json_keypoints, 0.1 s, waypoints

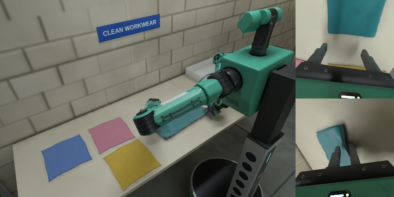R 338 -45 26, 61 1 -79, -79 1 -61, 22. L 397 418 79, -1 1 -100, -100 -1 1, 88. Base. Camera -400 973 1025, 69 -44 -58, -57 -82 -5
{"right": {"points": [264.6, -46.4, 121.6, 354.2, -45.4, 39.1, 320.8, -44.8, 13.5]}, "left": {"points": [398.3, 416.9, 199.1, 343.3, 417.5, 79.5, 451.4, 418.0, 78.7]}, "base": [0.0, 0.0, 0.000]}

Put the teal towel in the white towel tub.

{"right": {"points": [258.6, -46.0, 133.2, 348.1, -45.1, 50.5, 314.6, -44.5, 25.0]}, "left": {"points": [397.4, 417.1, 198.5, 343.1, 417.6, 78.6, 451.2, 418.2, 78.4]}, "base": [0.4, 0.0, 0.000]}
